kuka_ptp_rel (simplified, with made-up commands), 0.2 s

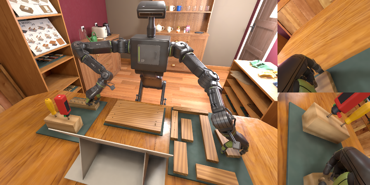R joints 97 56 -123 125 38 -88 111, 435 -311 822, 0 -19 -98, 83 -55 11, 5, tips 18 33 107, 18 62 108, 7 43 74, -10 40 66, -21 39 59. L joints 69 36 -64 40 33 -93 102, 585 507 800, 0 1 -100, 16 -99 -1, 45, tips 15 -5 124, 15 -88 126, 6 -43 75, -9 -40 66, -22 -39 60. Torso joints 358. Base. Camera 1055 164 1397, -81 -20 -56, -24 97 0

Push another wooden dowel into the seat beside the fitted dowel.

R: PTP_REL {A1 -0.40, A2 -0.03, A3 -0.14, A4 -0.18, A5 -0.42, A6 0.20, A7 0.21}
L: GRIP(45.1)
